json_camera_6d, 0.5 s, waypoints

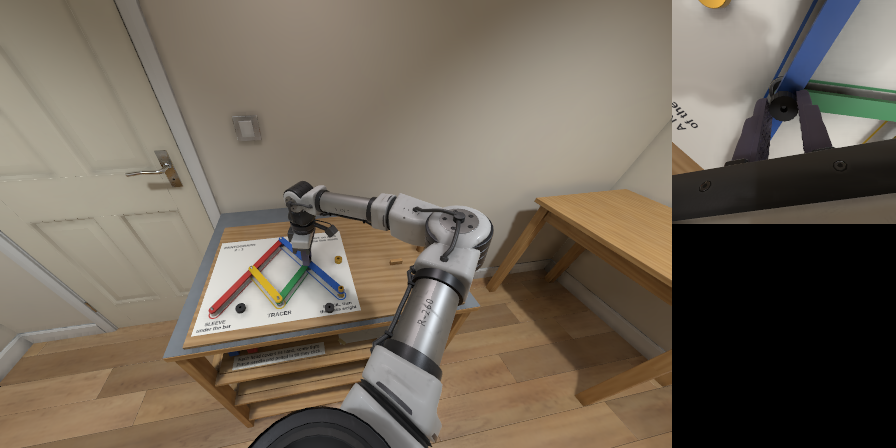R -91 107 705, 0 79 62, -8 62 -78, 25. Base. Camera 1374, 0 -79 -62
{"arm": {"position": [-0.091, 0.107, 0.705], "rotation": [0.997, 0.052, -0.065, -0.083, 0.617, -0.782], "gripper": 0.025}, "base": [0.000, 0.000, 0.000]}

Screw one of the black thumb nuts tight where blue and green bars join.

{"arm": {"position": [-0.091, 0.108, 0.705], "rotation": [0.996, 0.047, -0.074, -0.087, 0.618, -0.781], "gripper": 0.040}, "base": [0.000, 0.000, 0.000]}
